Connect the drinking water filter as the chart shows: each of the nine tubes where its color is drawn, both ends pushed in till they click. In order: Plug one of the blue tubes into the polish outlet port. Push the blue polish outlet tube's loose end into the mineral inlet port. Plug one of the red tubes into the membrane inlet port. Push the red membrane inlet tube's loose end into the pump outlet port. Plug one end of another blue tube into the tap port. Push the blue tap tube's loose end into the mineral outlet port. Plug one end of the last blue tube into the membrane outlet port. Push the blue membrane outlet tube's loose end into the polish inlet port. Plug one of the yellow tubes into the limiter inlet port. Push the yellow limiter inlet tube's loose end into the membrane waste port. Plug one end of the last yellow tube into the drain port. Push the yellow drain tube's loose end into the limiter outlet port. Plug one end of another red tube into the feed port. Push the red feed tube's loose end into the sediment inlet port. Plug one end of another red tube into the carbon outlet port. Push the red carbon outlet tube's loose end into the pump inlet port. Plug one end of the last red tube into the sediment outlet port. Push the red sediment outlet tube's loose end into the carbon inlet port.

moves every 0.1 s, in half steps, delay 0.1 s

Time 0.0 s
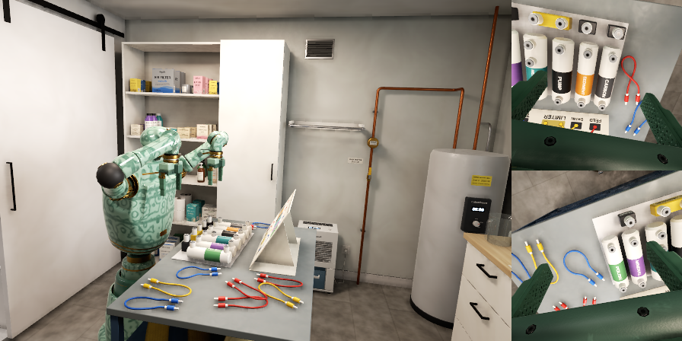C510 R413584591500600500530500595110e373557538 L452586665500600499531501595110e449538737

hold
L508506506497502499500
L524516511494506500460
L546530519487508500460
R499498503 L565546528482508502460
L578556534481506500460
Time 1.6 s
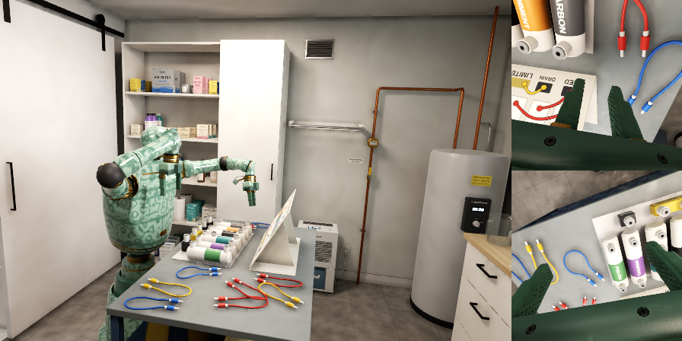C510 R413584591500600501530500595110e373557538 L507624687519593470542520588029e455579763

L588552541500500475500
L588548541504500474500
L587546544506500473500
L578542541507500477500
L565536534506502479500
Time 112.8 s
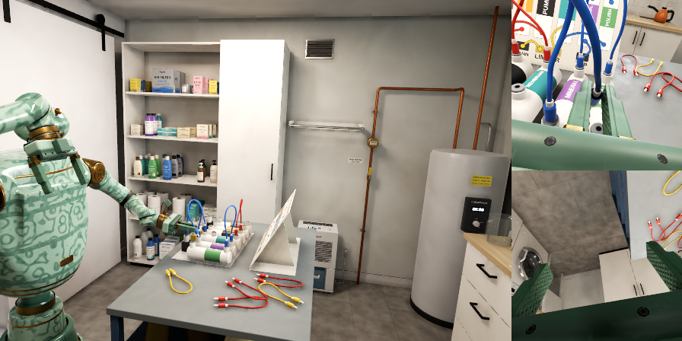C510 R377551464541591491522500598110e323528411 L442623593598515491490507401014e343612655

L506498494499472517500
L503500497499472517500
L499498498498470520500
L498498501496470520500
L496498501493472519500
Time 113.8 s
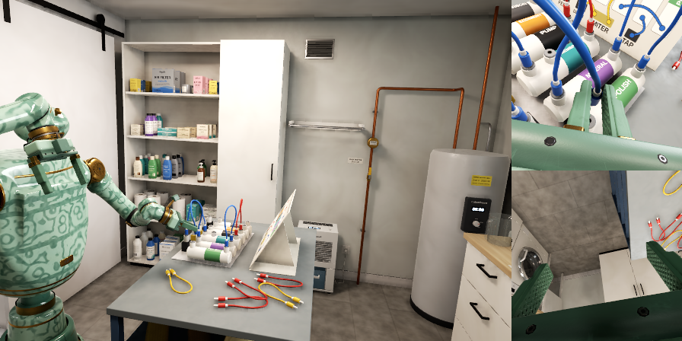C510 R377551464541591491522500598110e323528411 L442622592580549535538503408014e362626628

L492498507491478511500
L495498504494486506500
hold
L499500503
L499500503500500500500
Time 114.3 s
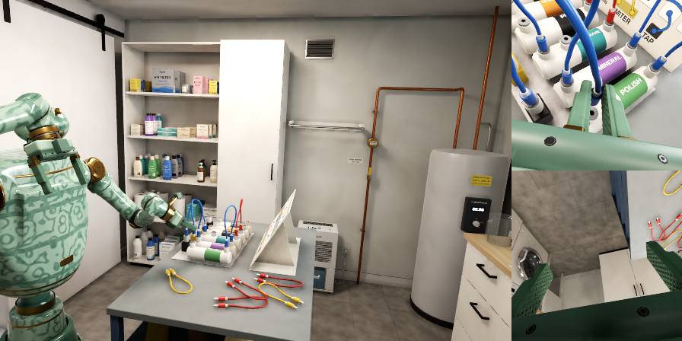C510 R377551464541591491522500598110e323528411 L440622592570558542551501414014e367625623

hold
L500500500
L496506495e499498503
L493516492498500501500e496502499
L495518491
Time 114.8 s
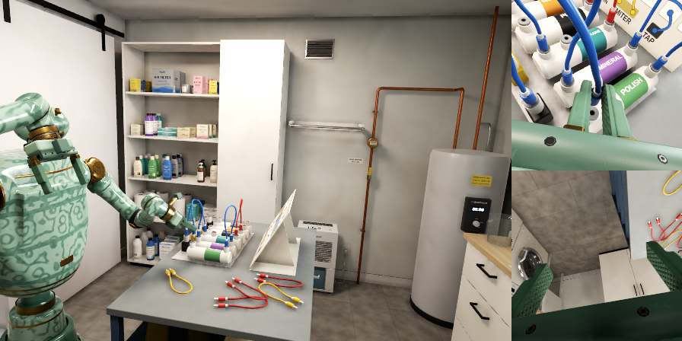C510 R377551464541591491522500598110e323528411 L440623592570558542551501414014e367625623

L498520492
L499516496
L500514500
L503512501
L503516501498500501500
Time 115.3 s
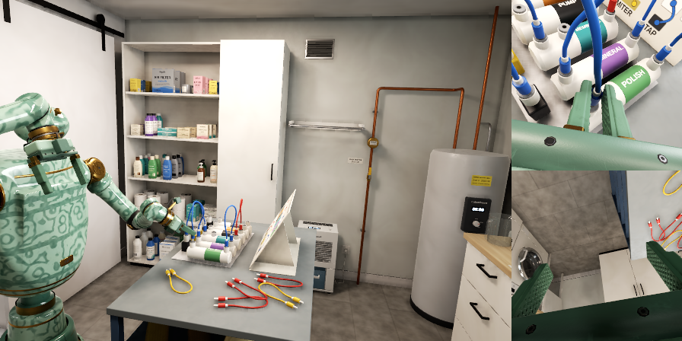C510 R377551464541591491522500598110e323528411 L439627591570558542551500414014e365627623

hold
hold
L500504500
hold
hold
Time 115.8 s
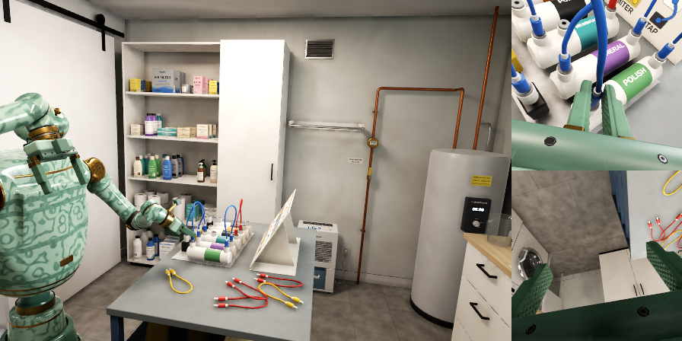C510 R377551464541591491522500598110e323528411 L439629591570559541551500414014e364628623

L500512500
L500520500
L500528500
L501532502
L501528502
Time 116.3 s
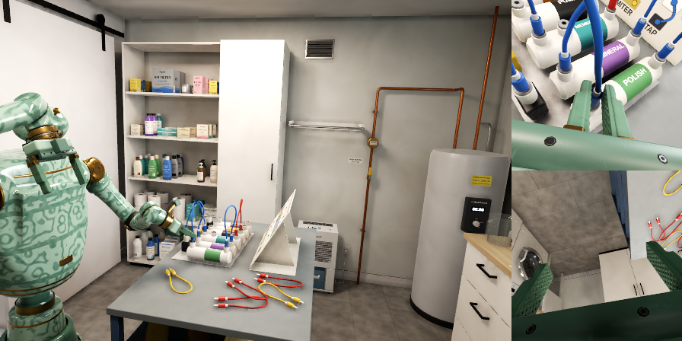C510 R376551464541591491522500598110e323528411 L439631591571557542551499414014e362629623

L501524502
L501516502
L501508502
L501506502
hold
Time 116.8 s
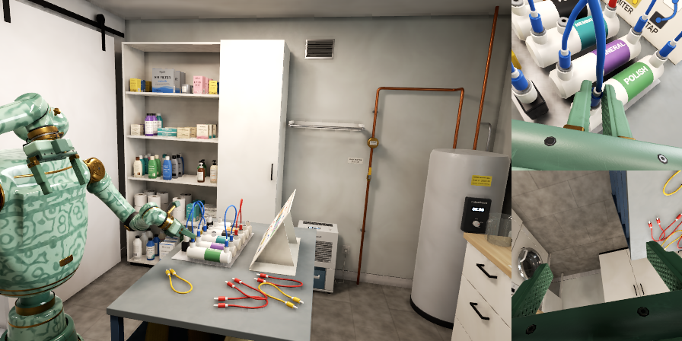C510 R377551464541591491522500598110e323528411 L439631591570557542551500414014e362629623

hold
L501512502
L501520502
L501526502
L501532502
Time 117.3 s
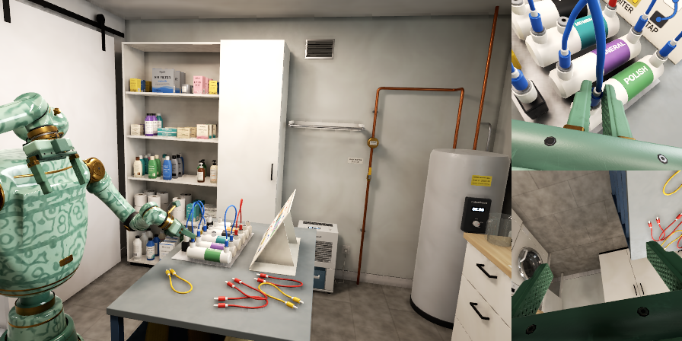C510 R376551464541591491522500598110e323528411 L439631591571557541551499414014e362629623

hold
hold
L501516502
L501504502e512492505
L501502502
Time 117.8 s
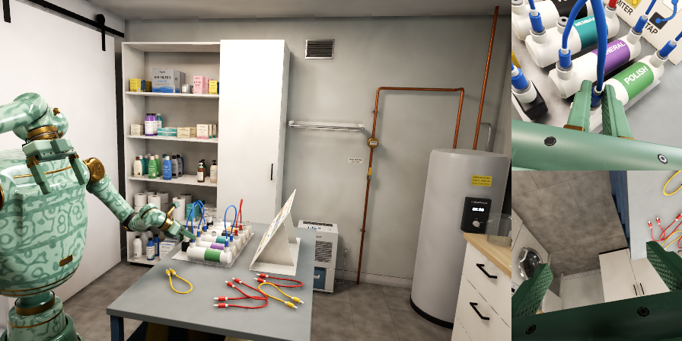C510 R376551464541591491522500598110e323528411 L439632591571556542551499414014e361629622

hold
hold
hold
L501502502501500502515
hold
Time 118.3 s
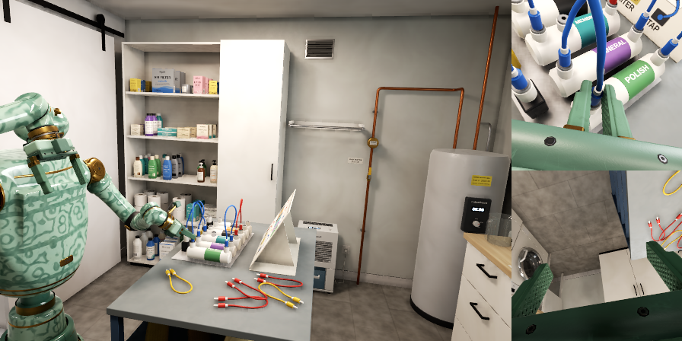C510 R377551464541591491522500598110e323528411 L439632591570559541551500414014e362628623

hold
hold
L497498499
L489490493
L479482488
L466470479e503504484
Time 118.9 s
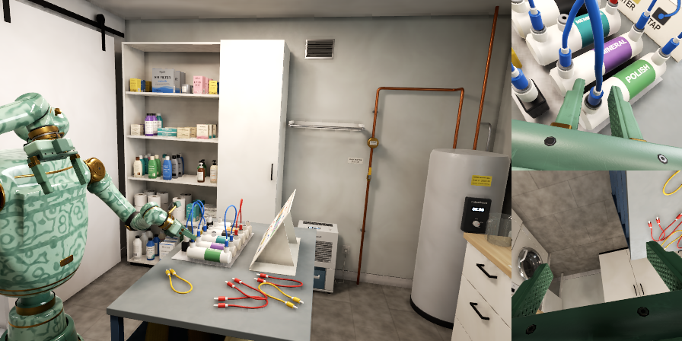C510 R377551464541591491522500598110e323528411 L439631591569559541551500414029e363628623

L459460475501500497500e492522461
L469448476506500486500e477534446
L484438482512502471500e469534447
L494430487512502465500e475524460
L496430489510500465500e491510478
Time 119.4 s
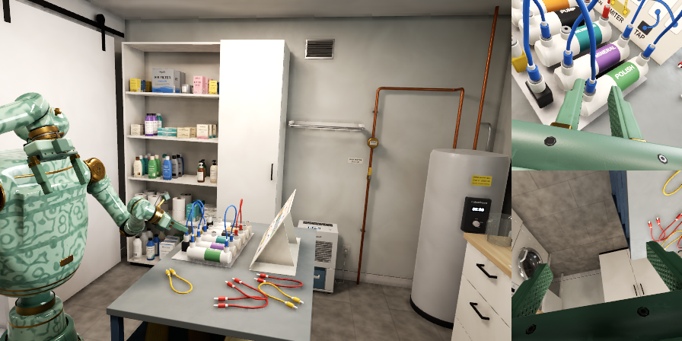C510 R377551464541591491522500598110e323528411 L431618585577547543549498413029e358635612

L500428487508500466500
L500428487506500467500
L500428487504498467500
L502430487504498467500
L502432487507496469500
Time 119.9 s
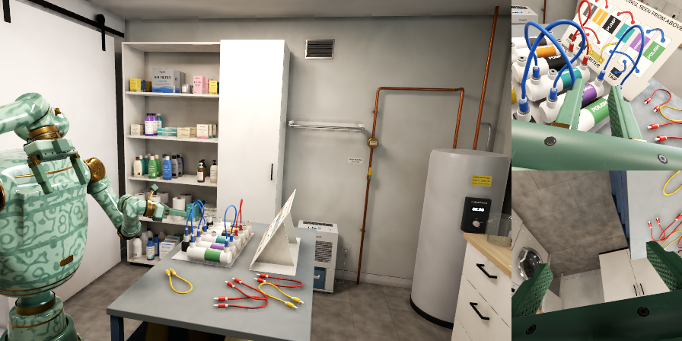C510 R377551464541591491522500598110e323528411 L431601582586522545548489413029e360634609

L500434487507496469500
L500434487507494469500
L501438489508494470500
L501440489508492472500
L499444490508490472500
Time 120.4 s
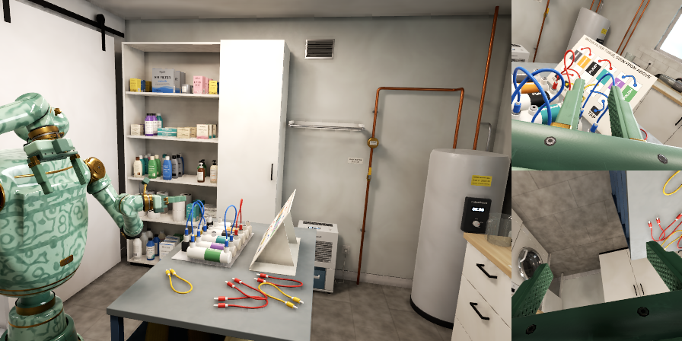C510 R377551464541591491522500598110e323528411 L431584578587495550548480414029e366631606

L499446490510490472500e529482493
L499448490511490474500
L500450492511488474500
L498454492511488476500
L498456492511488476500
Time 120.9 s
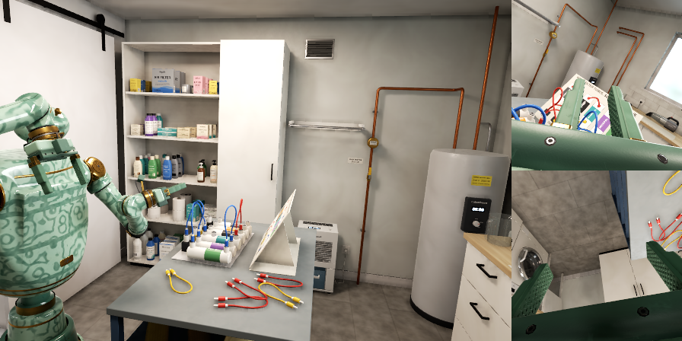C510 R377551464541591491522500598110e323528411 L431570576577470556551475418029e373627602

L498458492511486476500
L498460494512486477500
L496462495512486477500
L494464494512484477500
L496466493514484479500
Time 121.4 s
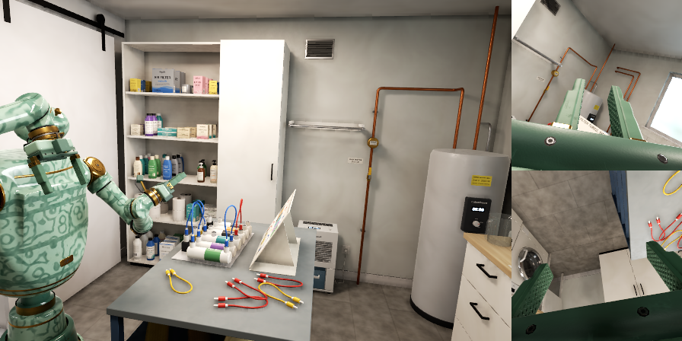C510 R377551464541591491522500598110e323528411 L430558574559447562556472422029e379623600

L496468493514484479500
L496468493512484479500
L494470494512484479500
L494472494512484479500
L494472494513484481500
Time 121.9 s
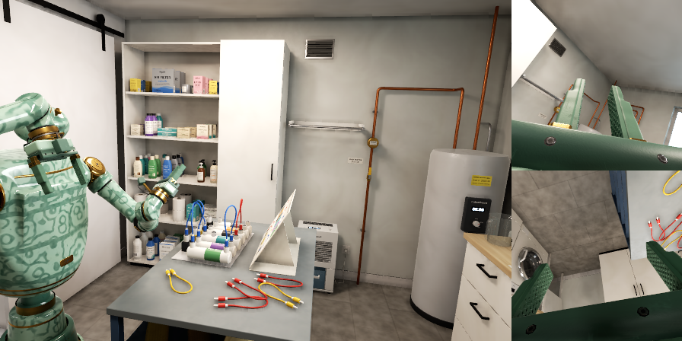C510 R377551464541591491522500598110e323528411 L429550572540432562562470427029e383619598

L494472494513484481500
L494476494513482481500
L494476494512482479500
L494478494513484481500
L494478494515484481500
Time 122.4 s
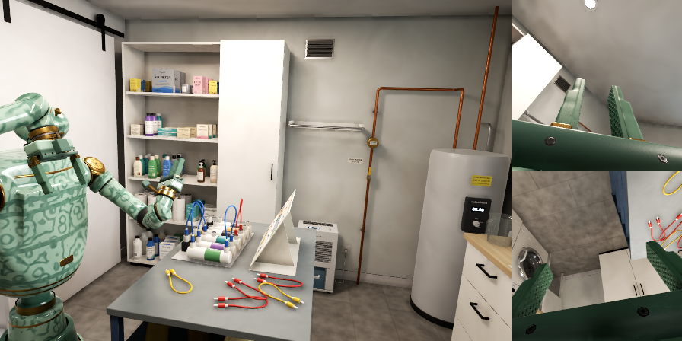C510 R377551464541591491522500598110e323528411 L428543570517420558567466434029e387615598

L492480494515482481500
L492478494513482481500
L494480494513482481500
L494482494513482481500
L494482494513482481500
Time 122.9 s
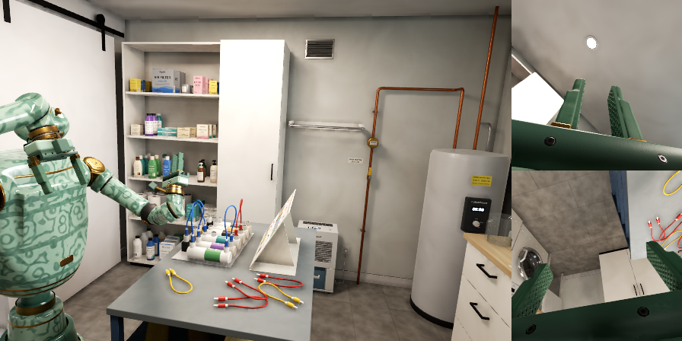C510 R377551464541591491522500598110e323528411 L426538568493413548571462441029e391610598

L491482492515484481500
L491484492515484481500
L493484492513484481500
L493484492513482481500
L493486492513482481500
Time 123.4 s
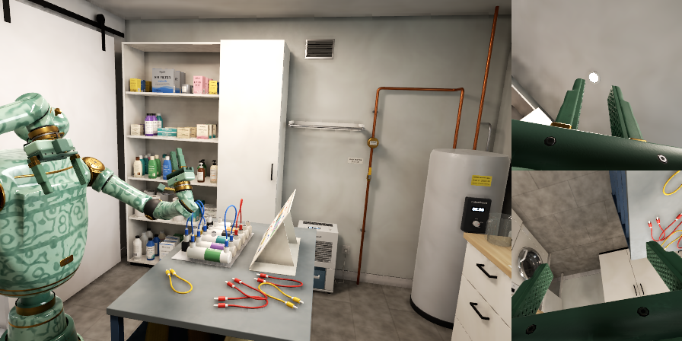C510 R377551464541591491522500598110e323528411 L425534566471411535572456447029e394605599

L492486494515482481500
L492486494514484479500
L492488494514484479500
L493488492513484481500
L493488492513484481500
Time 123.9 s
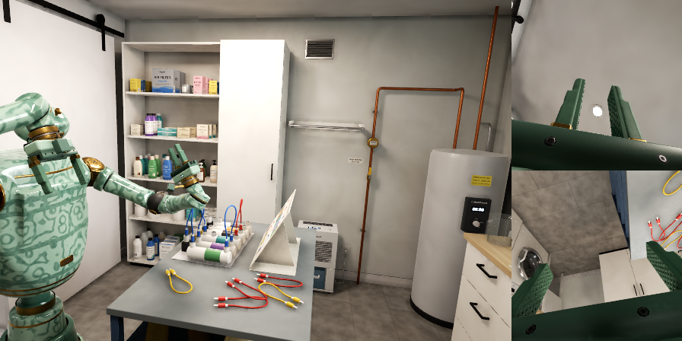C510 R377551464541591491522500598110e323528411 L423530564451415517571449452029e397598600

L491490492515484481500
L491490492515484481500
L492492494514484479500
L492492494514484479500
L494492494513486481500
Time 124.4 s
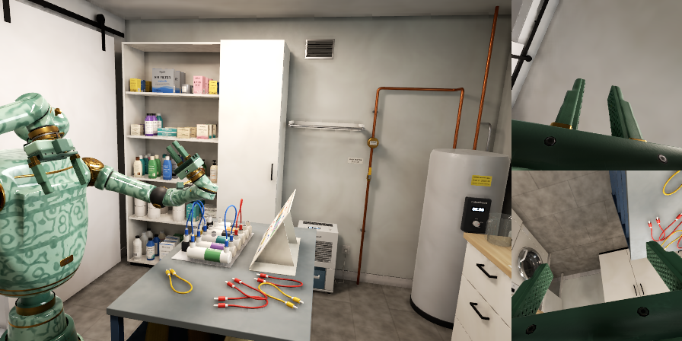C510 R377551464541591491522500598110e323528411 L421528562435424499568442456029e400592602

L494494495509492489500
hold
hold
hold
L497498499505494490500
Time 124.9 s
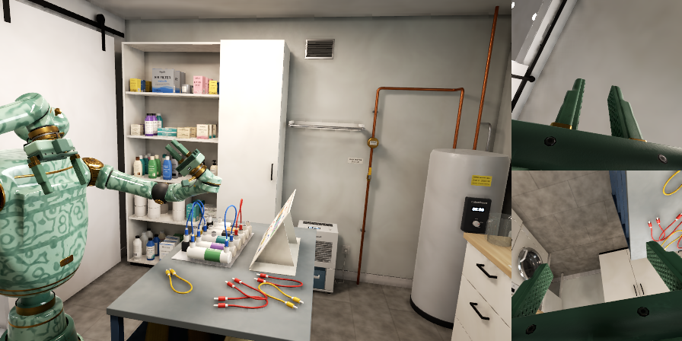C510 R377551464541591491522500598110e323528411 L420527561429431489566439456029e401588604

L494496495511488482500
L492494494514486479500
L492494494515486481500
L492494494514486479500
L492498494516486478500
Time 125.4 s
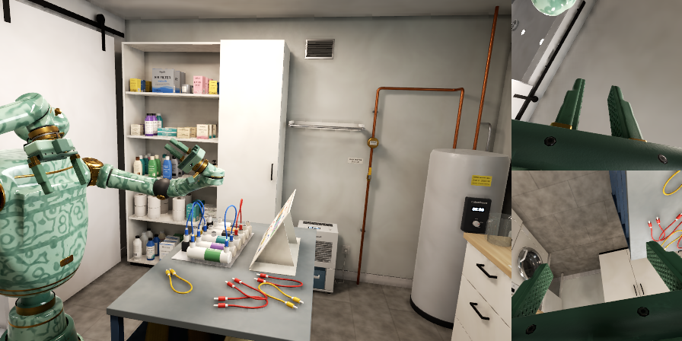C510 R377551464541591491522500598110e323528411 L419526560422442477561434456029e402583606

L492498496516486478500
L492498496516486478500
L491498497516488478500
L491498497516488478500
L493500498516488478500
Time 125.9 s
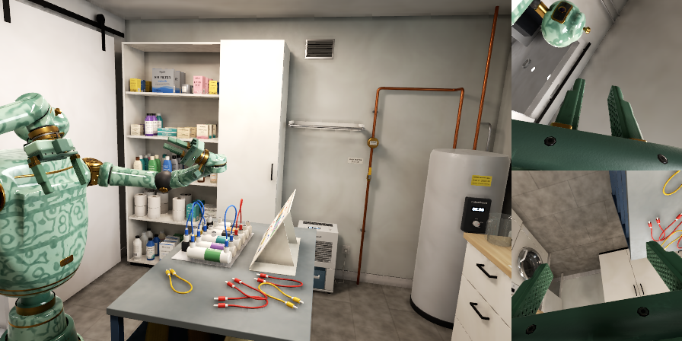C510 R377551464541591491522500598110e323528411 L417526559416463460554429454029e403575609

L493502498517488480500
L493502498517488480500
L493502498516488478500
L491502499516490478500
L492502500516490478500
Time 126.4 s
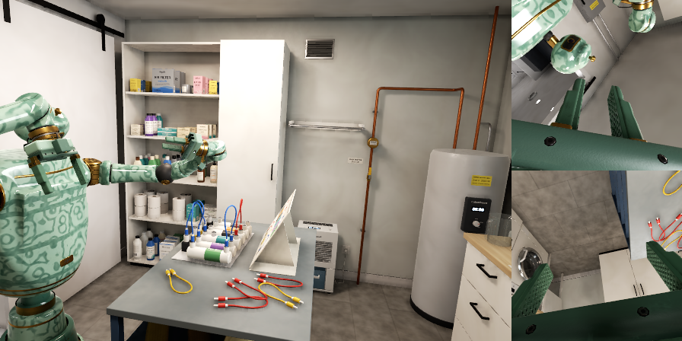C510 R377551464541591491522500598110e323528411 L416526558417486447545427448029e402567614

L492504500518490478500
L492504500518492478500
L494504500516492478500
L494504502516492478500
L492506502518492478500
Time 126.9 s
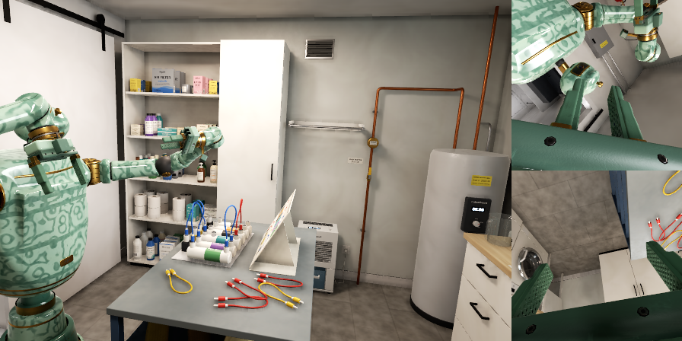C510 R377551464541591491522500598110e323528411 L414528558421511440535428441029e401559617

L490506503518492478500
L490504503516492476500
L493504504516494476500
L493506504518494476500
L493506504518494476500
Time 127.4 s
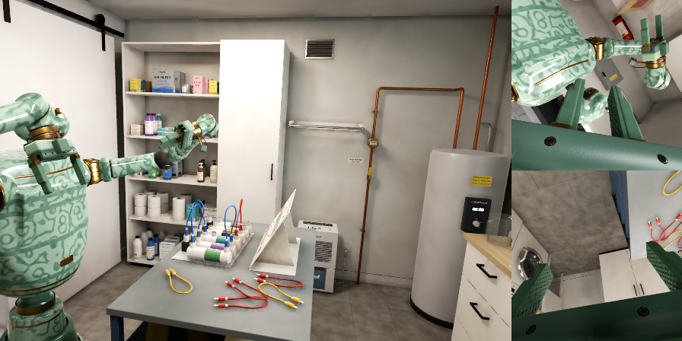C510 R377551464541591491522500598110e323528411 L412529559432539438524432431029e398550622

L492506507516496476500
L492506507516496476500
L494508506516496476500
L494506506518496476500
L492506507516496476500
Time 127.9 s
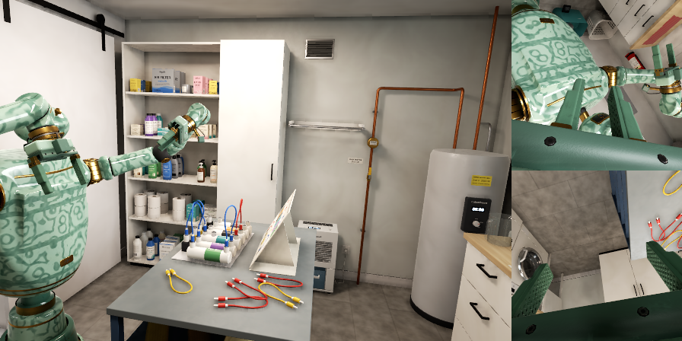C510 R377551464541591491522500598110e323528411 L410531560446561443513439422029e395543625

L492506507515498474500
L492506509515498474500
L492506509516500476500
L494506508516500476500
L494506508515500474500
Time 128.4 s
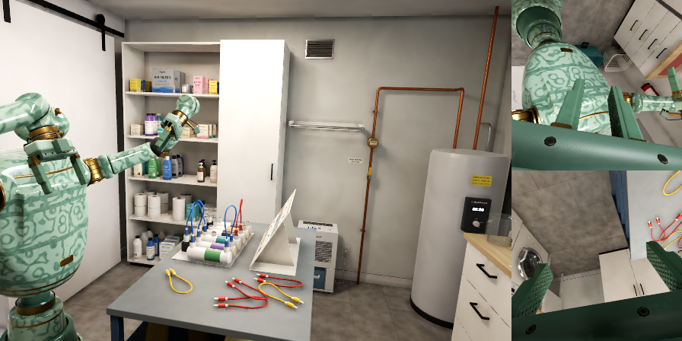C510 R377551464541591491522500598110e323528411 L409533562461578451502447415029e392539627

L492504509515500474500
L492504509515500474500
L494504508515500474500
L494506508516500476500
L494506508516502476500
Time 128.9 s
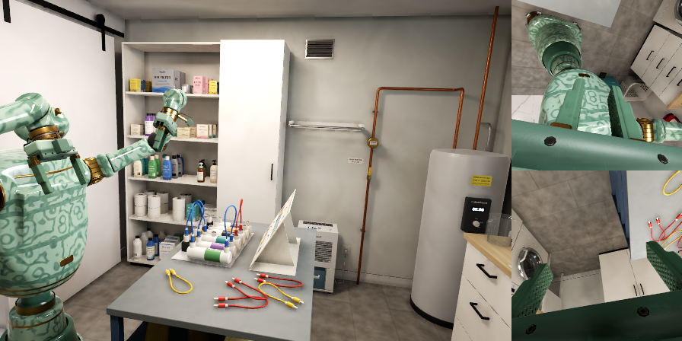C510 R377551464541591491522500598110e323528411 L407535564481591462492460409029e388534630

L495504510515502474500
L495504510515502474500
L492502509515502474500
L494502508515504474500
L494502508513504475500
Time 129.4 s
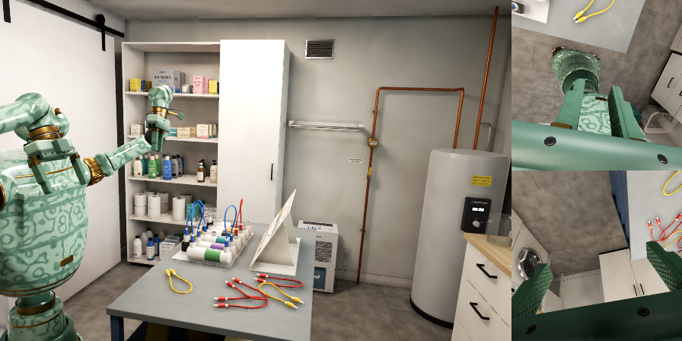C510 R377551464541591491522500598110e323528411 L406536566502597476483476404029e385529632

L494504508513504475500
L494502508515504474500
L497502509515504474500
L496500508513504475500
L494500508514504477500
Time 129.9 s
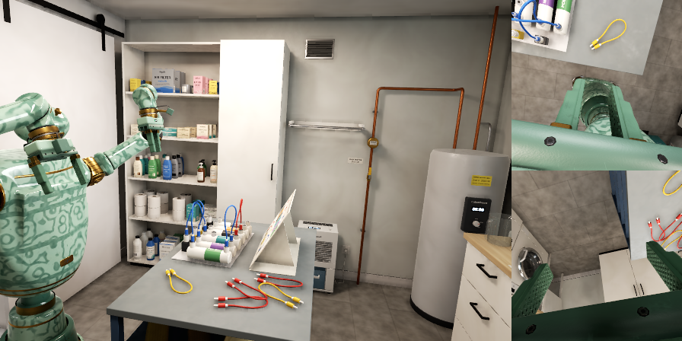C510 R377551464541591491522500598110e323528411 L405537568525596488476494403029e381526634

L494500508514504477500
L496500508513504475500
L496500508513504475500
L496500508515506474500
L496500508515506474500
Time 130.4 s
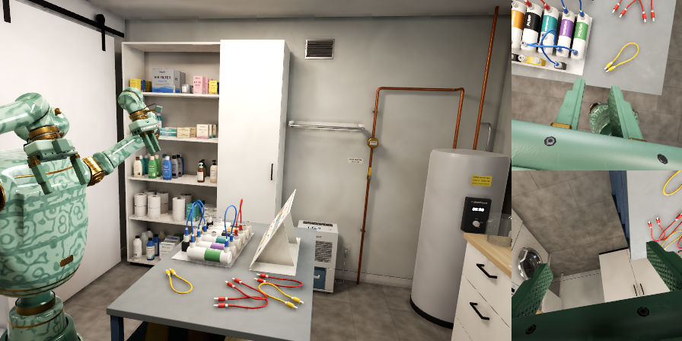C510 R377551464541591491522500598110e323528411 L404538571548588499473513405029e377522636

L497498505513506475500
L497498505512506477500
L495498506510504480500
L495498504508502485500
L496500501504502492500
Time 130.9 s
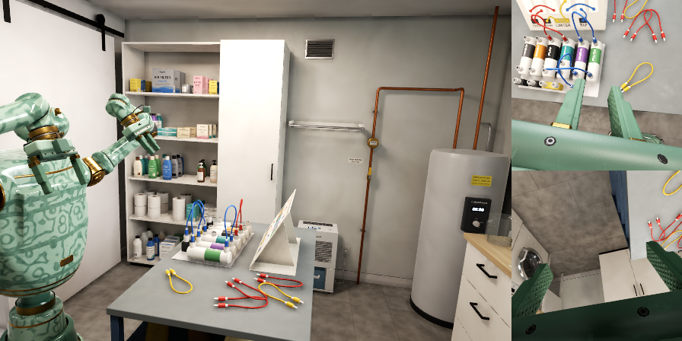C510 R377551464541591491522500598110e323528411 L403538572564577505473529408029e374520637

L498500501
hold
hold
L500500500
R500508500e502508499 L500508500e500506500
R502522499e504520499 L502522499e498516501
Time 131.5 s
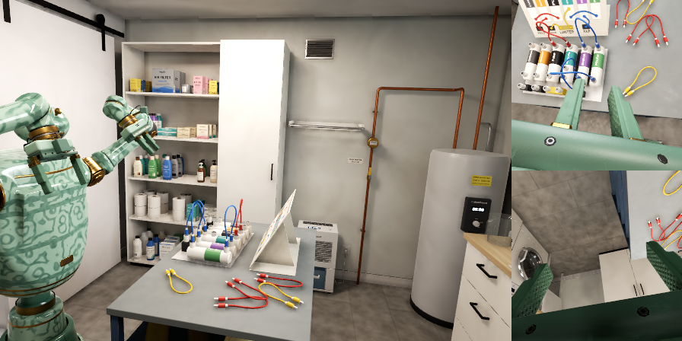C510 R377551464541591491522500598110e323528411 L403538572567574506473531409029e374521637

R502536499e508534498 L504536501e501528502
R502548499501500502500e509542495 L504548499501500502500e503536503
R502550499e509546495 L502550499e505540503
R500548500e509546495 L500548500e506542500
R500542500e509544495 L498544501e506540500
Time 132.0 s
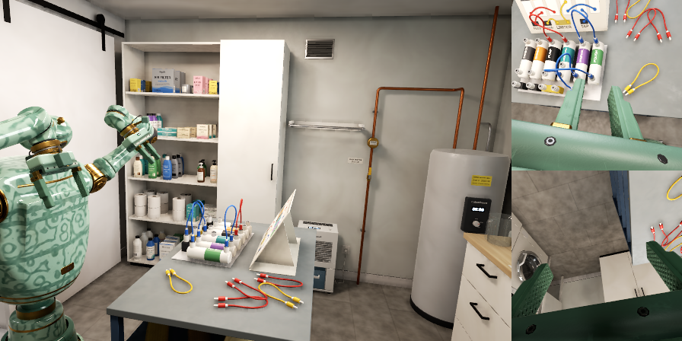C510 R378562464540591491522500598110e325537410 L404548572566575506473531409029e374528637

R500540500e510542497 L498540501e504536501
R498542501e511544495 L498542501e506538500
R498540501e511542495 L500540500e508538500
R500538500e510540497 L500536500e506536500
R498538501e510540497 L498538501e506536500
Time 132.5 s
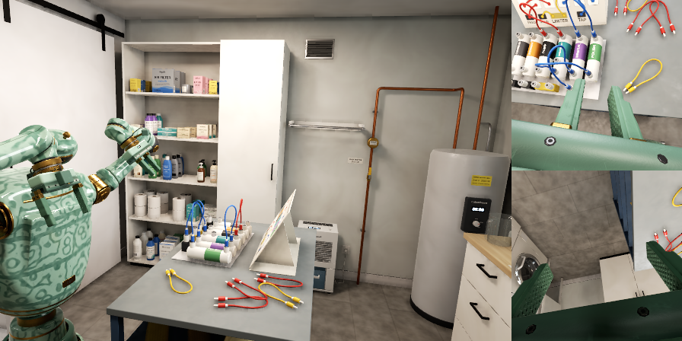C510 R378573464540591491522500598110e327549409 L404560572566575506473531409029e376538638

R496538501e511542496 L496538501e506538500
R496534501e511540496 L496534501e504536499
R496526501e510536499 L496526501e499532498
R496512501499500498500 L496512501499500498500
R496502501 L496502501
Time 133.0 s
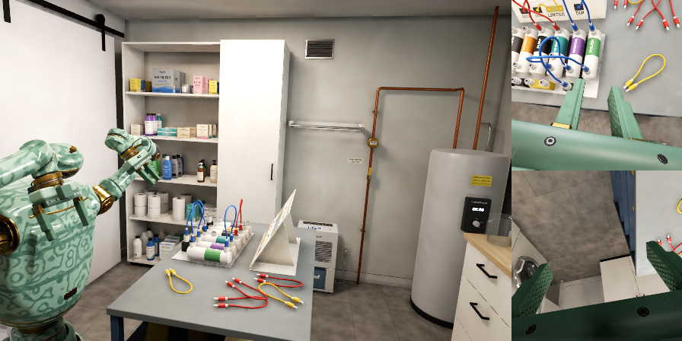C510 R377583464540591491522500598110e330559408 L403569572566575506473531409029e377548638

hold
hold
hold
R497502503505508503500
R490500507511518507500
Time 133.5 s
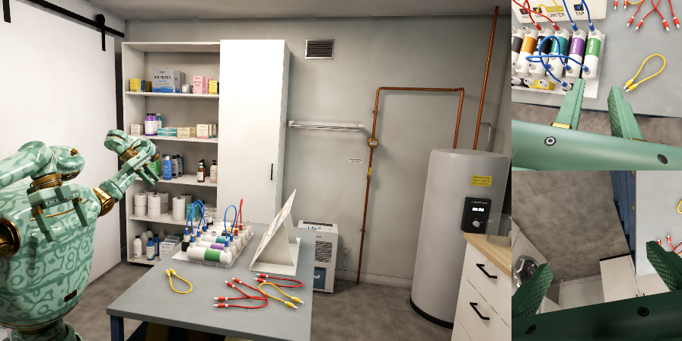C510 R377583464541591490522500598110e330560408 L403569572567574506473531409029e377548638

R488500510516526510500
R489502512518530509500
R490502514516532510500
R490502516516534512500
R491502518516534512500 L498498501
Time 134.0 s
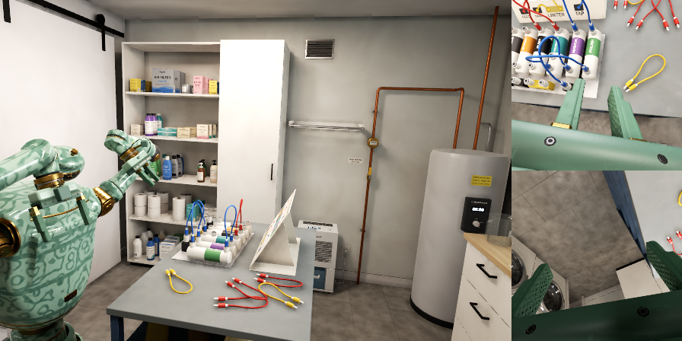C510 R374583467532595494544491589110e333559409 L403569572567574506473531409029e377548638

R491504518516534512460
R493504517514534512460
R495504518512534513460
R496504520512534513460
R498506521512534513460
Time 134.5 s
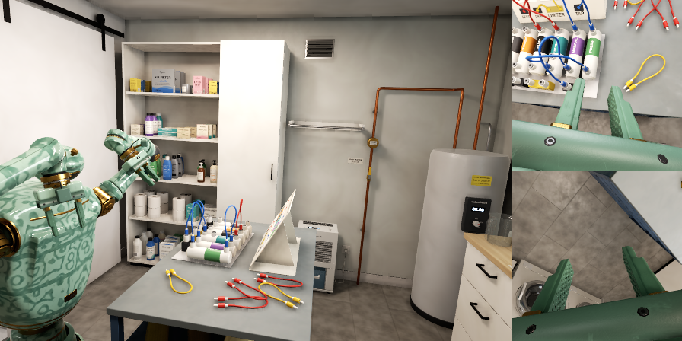C510 R373584472520598499571486569058e338559411 L403569572567574506473531409029e377548638

R498506521512534513470
R500506521510534512500
R503506522508536512500
R503506522508536512500
R503508524509534514500
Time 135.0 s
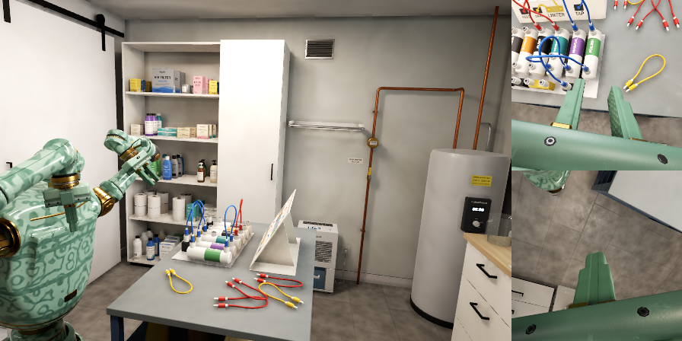C510 R373586477509600504591490541000e345560414 L403569572567574506473531409029e377548638

R505508524508534512500
R508508525508536512500
R510510524506536513500
R512510526505536515500
R512510526504536513500
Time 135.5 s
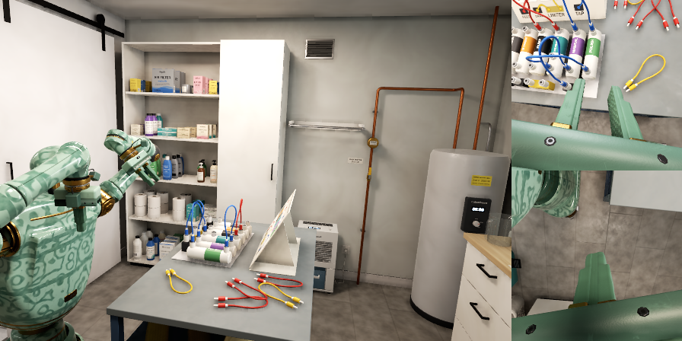C510 R375588483499600509600500509000e353563418 L403569572567574506473531409029e377548638

R512512526504536513500
R514512525504536513500
R517512526504536513500
R517514528502536514500
R519514528502534512500
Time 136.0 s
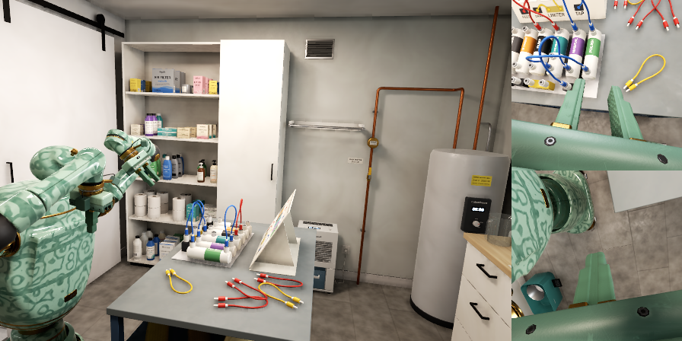C510 R379591490489598515596514476000e360567422 L403569572567574506473531409029e377548638

R521514527502534512500
R521516527500536515500
R522518529500536515500
R524518530500536513500
R525518528498536513500
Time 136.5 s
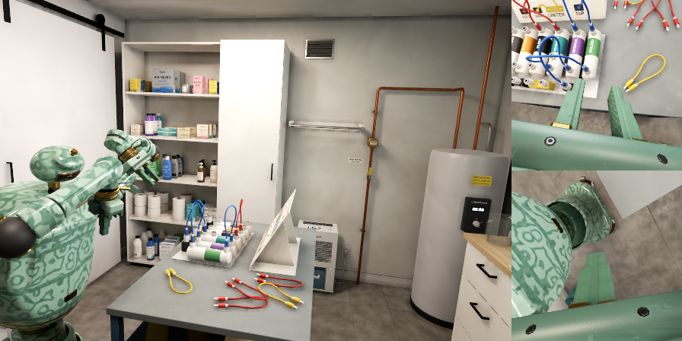C510 R385595497482596520581526447000e367571427 L403569572567574506473531409029e377548638

R527520527498536513500
R530522528498536513500
R530524530498536513500
R529524531498536513500
R530524530496536514500
